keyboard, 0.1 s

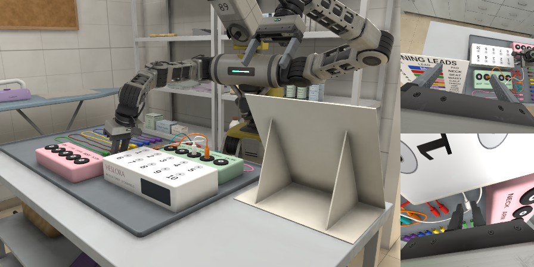R -268 343 1042, -30 93 20, -69 -7 -72, 20. L 156 49 862, -47 79 -39, -64 0 77, 110. Base. Camera 388, 0 26 97, 100 2 0

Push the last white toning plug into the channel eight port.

R> a1 f6 w2
